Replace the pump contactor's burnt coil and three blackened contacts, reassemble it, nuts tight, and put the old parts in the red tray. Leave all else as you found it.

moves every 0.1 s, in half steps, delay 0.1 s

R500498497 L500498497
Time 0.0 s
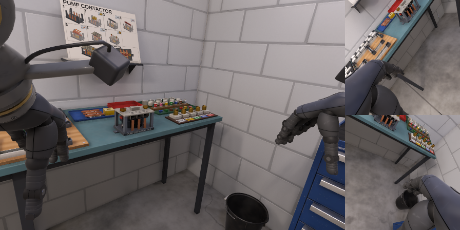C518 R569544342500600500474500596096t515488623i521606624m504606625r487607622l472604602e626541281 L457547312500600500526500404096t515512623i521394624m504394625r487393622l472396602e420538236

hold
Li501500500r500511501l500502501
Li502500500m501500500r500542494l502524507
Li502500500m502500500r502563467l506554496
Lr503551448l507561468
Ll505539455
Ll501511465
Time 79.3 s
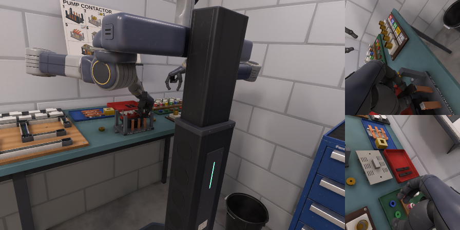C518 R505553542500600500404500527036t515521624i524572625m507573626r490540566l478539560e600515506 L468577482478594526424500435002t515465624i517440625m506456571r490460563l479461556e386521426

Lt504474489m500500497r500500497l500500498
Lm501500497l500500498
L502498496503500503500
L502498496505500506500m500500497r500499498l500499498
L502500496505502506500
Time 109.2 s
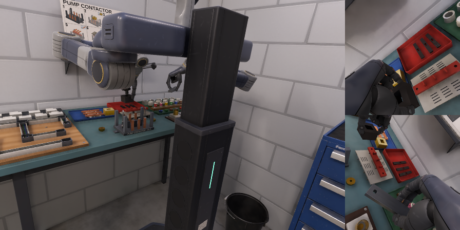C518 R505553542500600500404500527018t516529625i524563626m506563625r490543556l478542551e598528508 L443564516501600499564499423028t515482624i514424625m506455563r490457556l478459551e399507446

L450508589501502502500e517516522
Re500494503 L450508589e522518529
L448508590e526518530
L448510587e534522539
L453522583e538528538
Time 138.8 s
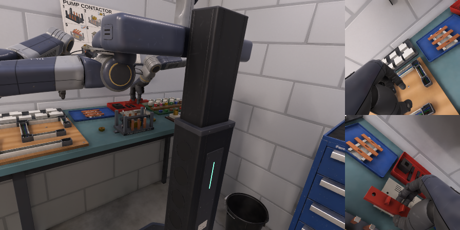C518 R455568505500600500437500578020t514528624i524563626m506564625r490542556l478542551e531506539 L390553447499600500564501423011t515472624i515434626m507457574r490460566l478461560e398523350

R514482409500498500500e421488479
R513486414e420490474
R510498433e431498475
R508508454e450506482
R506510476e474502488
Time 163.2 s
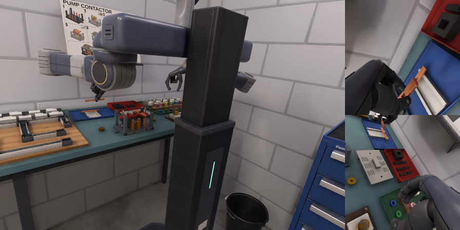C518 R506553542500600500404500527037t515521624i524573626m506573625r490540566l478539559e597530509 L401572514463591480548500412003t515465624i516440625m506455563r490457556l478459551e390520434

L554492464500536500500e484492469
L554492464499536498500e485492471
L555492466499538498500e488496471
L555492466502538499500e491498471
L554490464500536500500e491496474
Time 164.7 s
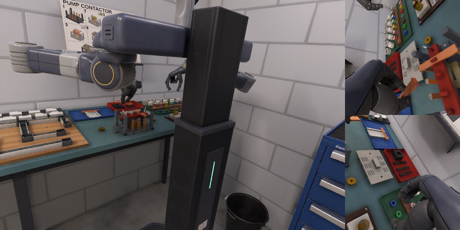C518 R506553542500600500404500527037t515521624i524573626m506573625r490540566l478539559e597530509 L447565487465590524445501416003t515465624i516440625m506455563r490457556l478459551e382516414

L552500465500538500500
L549512468500534500500
L536532477500522500500e500516506
Re502498499 L518544487500512500500e500526503
L508530493
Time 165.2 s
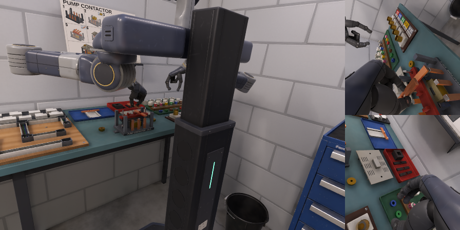C518 R506553542500600500404500527037t515521624i524573626m506573625r490540566l478539559e597530509 L459569480473590533424500435003t515465624i516440625m506455563r490457556l478459551e382520414

L502510496
L500500497
hold
hold
L499502498504500502500
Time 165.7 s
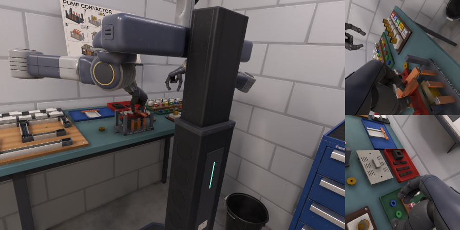C518 R506553542500600500404500527037t515521624i524573626m506573625r490540566l478539559e597530509 L459572480473591533423500436003t515465624i516440625m506455563r490457556l478459551e382521414

L497504497507500502500
L498506494508500503500
L499508496508500503500
L502512496
L502516496
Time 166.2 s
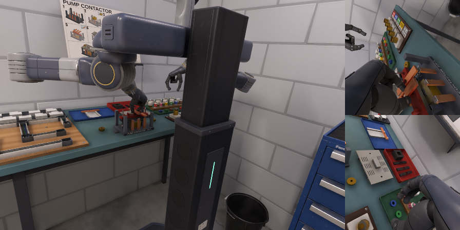C518 R505553542500600500404500527037t515521624i524573626m506573625r490540566l478539559e597530509 L459573480471588538423502436003t515465624i516440625m506455563r490457556l478459551e382525412

L500512497
hold
hold
Lt501492498i501508498
Lt500501500i500501500
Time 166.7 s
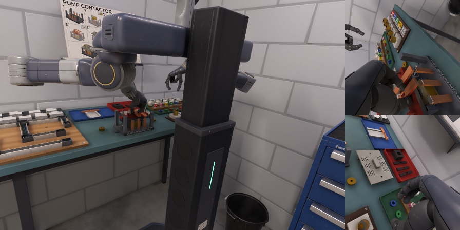C518 R506553542500600500404500527037t515521624i524573626m506573625r490540566l478539559e597530509 L459576480471588538423502436003t515465624i516440625m506455563r490457556l478459551e382527412

Lt500502500i500499500
Lt500503500i500498500
Lt500503500i500496500
Lt501504500
Lt501504500i500498500
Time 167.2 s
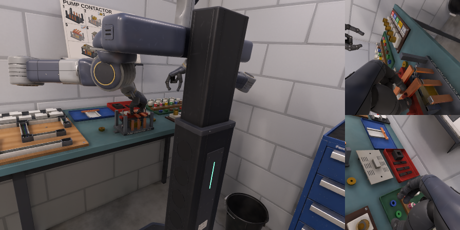C518 R505553542500600500404500527037t515521624i524573626m506573625r490540566l478539559e597530509 L459576480471588538423502436007t515468624i515437626m506455563r490457556l478459551e382527412

Lt501504500
hold
hold
L500494497
L500482497
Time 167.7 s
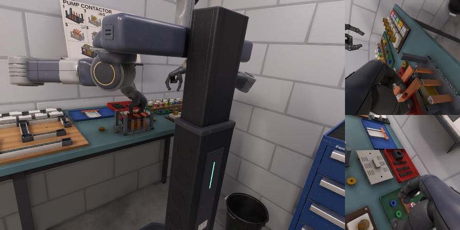C518 R506553542500600500404500527037t515521624i524573626m506573625r490540566l478539559e597530509 L459576480471588538423502436012t515472624i515435626m506455563r490457556l478459551e382527412

L493462504500496500500m500500502r500502502l500501502
L481438511500488500500m500500504r500501504l501503503
L466444522500478500500m500503506r500503504l501502505e498452501
L451476532500468497500t499499500m500501507r500501506e499480498
L441500538500462497500r500501503e501504504
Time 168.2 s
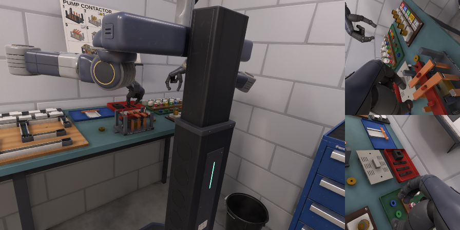C518 R506553542500600500404500527037t515521624i524573626m506573625r490540566l478539559e597530509 L453564484467588534431502427012t516473624i515435626m507457568r490459560l479461555e382518412

L438508538499460498500m500499504r500500502l500500502e501510513
L439506540500462500500r500500502e502504517
L441506538500462500500m500500502l500500502
L441508538500462500500m500500502r500500502
L441508538499462498500r500500502l501500502
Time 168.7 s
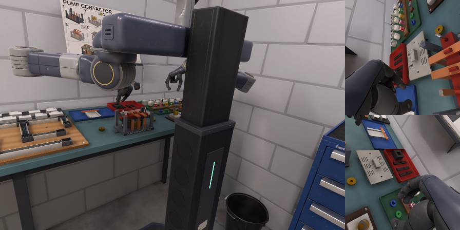C518 R505553542500600500404500527037t515521624i524573626m506573625r490540566l478539559e597530509 L435567496458589518466503406011t515472624i516435626m507457573r490460564l478461558e383520416

L439508540499462498500
L439506540502462499500e507500526
L438506538502462499500
L438506538500462500500
L439506540500462500500
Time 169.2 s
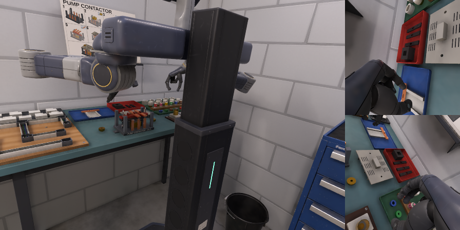C518 R505553542500600500404500527037t515521624i524573626m506573625r490540566l478539559e597530509 L417569507456590501502502400011t515472624i515435626m507457574r490460566l479461560e385522424

L439508540499462498500e515502535
L438506538499462498500e515500535
L438508538500462500500e516500537
L438508538500462500500e520506541
L436504539502462499500e524502546
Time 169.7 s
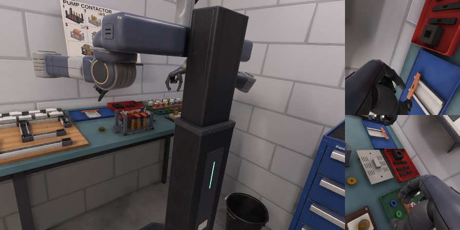C518 R506553542500600500404500527037t515521624i524573626m506573625r490540566l478539559e597530509 L400572518460590484538500407011t515472624i516435626m507457574r490460566l479461560e389522434

L439516537502462499500
L444536533500466500500
L458552525500474500500
L479560513
L493548501501498502500
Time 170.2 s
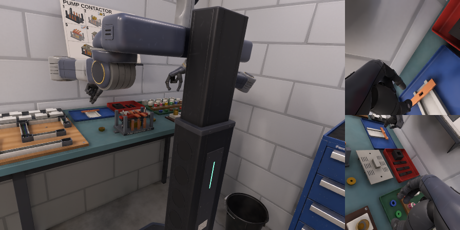C518 R506553542500600500404500527037t515521624i524573626m506573625r490540566l478539559e597530509 L388582526467591474561499421011t515472624i515435626m507457574r490460566l479461560e396528443

L499522496
L502504496
hold
hold
L500514497e503502503
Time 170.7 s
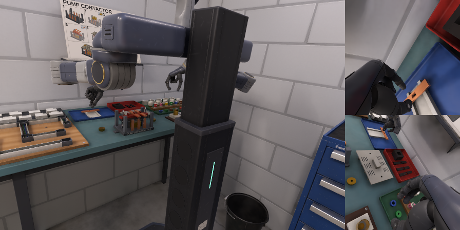C518 R506553542500600500404500527037t515521624i524573626m506573625r490540566l478539559e598530509 L388585526466591474561500421011t515472624i516435626m507457574r490460566l479461560e396530443

L502528496502498499500e504506505
L502532496e504514502
L502528499
L500516497
L500504497
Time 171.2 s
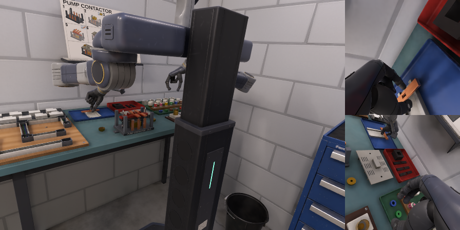C518 R506553542500600500404500527037t515521624i524573626m506573625r490540566l478539559e598530509 L389593526467591474561500421011t515472624i516435626m507457574r490460566l479461560e397532443

hold
Lt500496500i500505500
Lt500495500i500506500
Lt500495500i500506500
Lt500495500i501507500
Lt501497499i501505498
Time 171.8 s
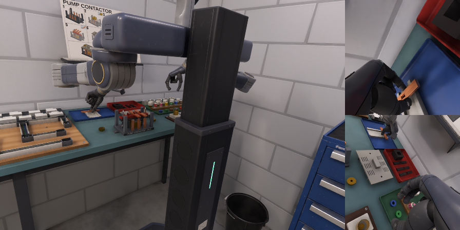C518 R506553542500600500404500527037t515521624i524573626m506573625r490540566l478539559e598530509 L389593526467591474561500421005t515468625i515439626m507457574r490460566l479461560e397532443

Lt501491497i502510496m500500498r500500498l500499498
Lt502485495i503515494m500500497r500500497l500500497
Lt501484494i502515494m500500497
Lt501484495m500500497r500500497l501500497
Lm500500497r500500497
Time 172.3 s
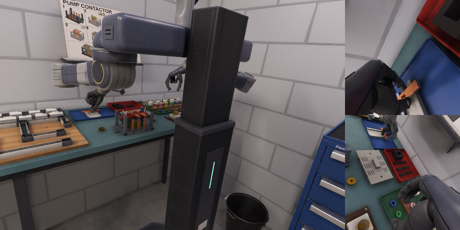C518 R506553542500600500404500527037t515521624i524573626m506573625r490540566l478539559e598530509 L389593526467591474561500421003t515467624i516441625m507457571r490460563l479461557e397533443

Lm500500497l501499498
Lt502484495m500500497r500500497l500500498
hold
L500496497m500500497r500499497l500500498
L500486497
L500472497m500500497l500499498
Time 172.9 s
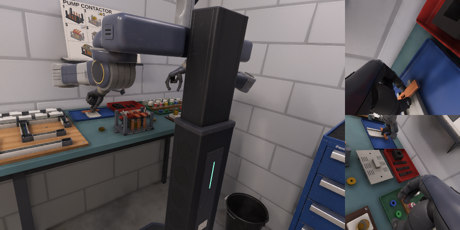C518 R506553542500600500404500527037t515521624i524573626m506573625r490540566l478539559e598530509 L389593526467591474561500421003t515467624i516441625m507456567r491460559l479461553e397532443

L500444497r499499498
L503420495500502500500
L517418483500512500500m500499498r499499499l500499499e483460483
L535430470500524500500e475464468
L547456459500532500500e473476460
